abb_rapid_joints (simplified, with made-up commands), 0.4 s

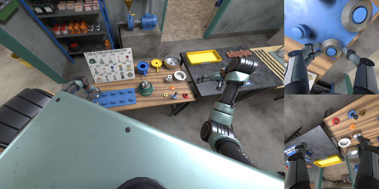R joints 31 5 91 7 -106 -94, 608 -261 307, 27 3 -96, -9 100 0, 126, tips 0 -75 146, 12 74 147, -12 74 147. L joints -8 46 64 53 -64 -51, 323 584 36, 1 -1 -100, -87 49 -2, 57, tips 0 38 146, 12 -37 147, -12 -37 147. Torso joints 862. Base. Camera 112 25 843, 42 17 -89, 37 -93 0
T_ROB_R: MoveAbsJ [30.6,5.2,91.3,6.9,-106.2,-94.5], v10, fine, tool0;
T_ROB_R: g_MoveTo 126.1;
T_ROB_R: Set_thumb [0.0,-74.9,145.6];
T_ROB_R: Set_index [11.5,73.7,146.7];
T_ROB_R: Set_middle [-11.5,73.7,146.7];
T_ROB_L: MoveAbsJ [-8.4,45.8,64.0,52.9,-63.6,-50.5], v10, fine, tool0;
T_ROB_L: g_MoveTo 57.5;
T_ROB_L: Set_thumb [0.0,37.8,145.8];
T_ROB_L: Set_index [11.5,-36.7,146.8];
T_ROB_L: Set_middle [-11.5,-36.8,146.7];
Set_torso [861.8];
Set_base [0.0,0.0,0.0];

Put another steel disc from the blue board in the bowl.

T_ROB_R: Set_middle [-11.5,73.6,146.8];
T_ROB_L: MoveAbsJ [-8.3,45.6,63.7,52.7,-63.4,-50.6], v10, fine, tool0;
T_ROB_L: g_MoveTo 38.3;
T_ROB_L: Set_thumb [0.0,26.5,143.9];
T_ROB_L: Set_index [11.5,-28.7,145.9];
T_ROB_L: Set_middle [-11.5,-28.4,145.9];
Set_base [-0.1,0.1,0.0];
